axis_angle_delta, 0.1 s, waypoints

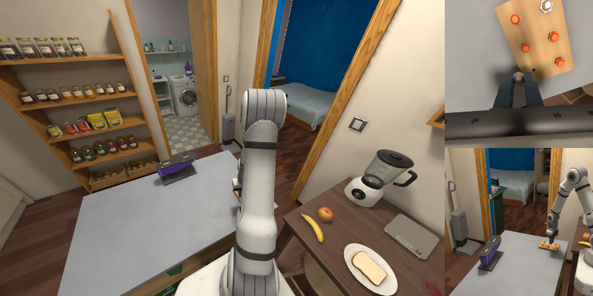R 391 -208 87, 0 0 -100, -32 -95 0, 15. Base. Camera 1 111 791, 71 -36 -61, -45 -89 0

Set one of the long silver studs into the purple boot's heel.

position: 8.3 8.0 5.5; rotation: 0.01 0.00 1.00 43.2; gripper: 0.0
base: 0.0 0.0 0.0
